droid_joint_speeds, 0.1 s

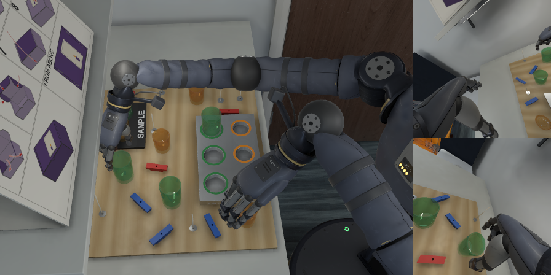R joints 68 45 -35 47 77 -78 -45, 672 -451 121, 0 0 -100, 82 57 0, 50, tips 15 2 125, 15 91 126, 6 44 74, -10 40 66, -21 39 59. L joints 111 4 -76 87 -106 101 -100, 505 -84 344, 0 0 -100, -100 0 0, 96, tips 15 12 123, 21 -106 124, 4 -106 125, -13 -107 122, -28 -104 102. Torso joints 686. Camera 771 259 1140, -26 -52 -81, -89 45 0

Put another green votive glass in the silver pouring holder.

[-0.04, -0.01, 0.00, -0.01, 0.01, 0.04, -0.02, 0.48, 0.000, 0.020, 0.000, 0.000, -0.011, 0.000, 0.000, 0.000, 0.000, 0.000, 0.000, 0.000, 0.000, 0.000, 0.000, 0.00, 0.00, 0.00, 0.00, 0.00, 0.00, 0.00, 0.00, 0.000, 0.000, 0.000, 0.000, 0.000, 0.000, 0.000, 0.000, 0.000, 0.000, 0.000, 0.000, 0.000, 0.000, 0.000, 0.000]
